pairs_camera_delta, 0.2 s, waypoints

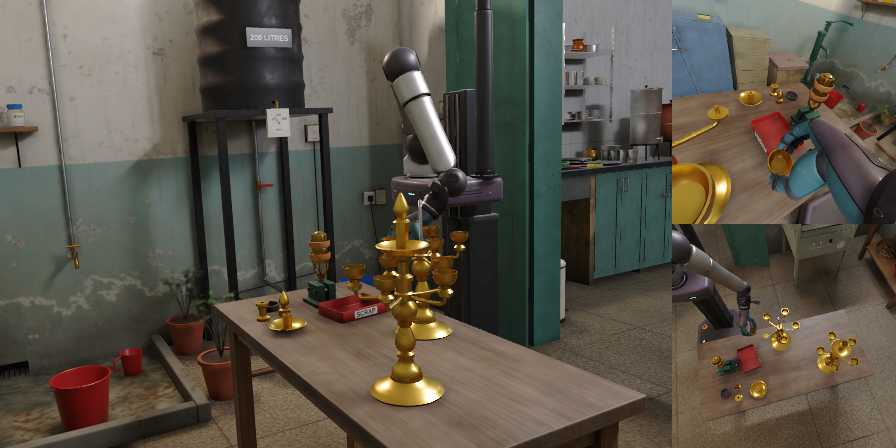R 169 90 1506, -8 97 -24, -95 0 32, 34, tips 15 22 124, 24 70 126, 6 70 125, -10 43 56, -22 41 51. Base. Camera 462, -5 -99 -15

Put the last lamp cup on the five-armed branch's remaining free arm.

position x=-25 y=-93 z=-45 rotation rx=-0.3 ry=-8.4 rz=-1.5 grip=-14 thumb thumb_x=+1 thumb_y=+12 thumb_z=-2 index index_x=-1 index_y=-7 index_z=-1 middle middle_x=+0 middle_y=-5 middle_z=-2 ring ring_x=+0 ring_y=+0 ring_z=+0 little little_x=+0 little_y=+0 little_z=+0 | base forward=+0 left=-1 turn_left=+0.0
